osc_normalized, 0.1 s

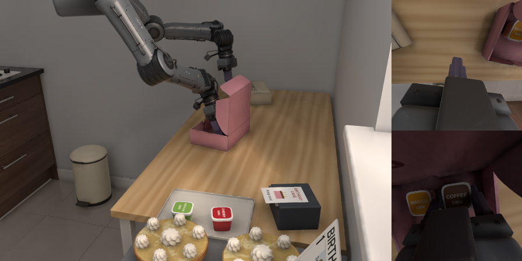R 475 -62 48, 32 -27 -91, -65 -76 0, 60. L 573 212 163, 12 -9 -99, -64 -77 0, 0. Base. Camera 110 -1399 648, 17 90 -39, 98 -19 -2

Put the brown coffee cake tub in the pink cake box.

[0.001, -0.002, -0.019, -0.005, 0.003, -0.002, -0.50, 0.000, 0.000, 0.000, 0.000, 0.000, 0.000, 1.00, 0.000, 0.000, 0.000]
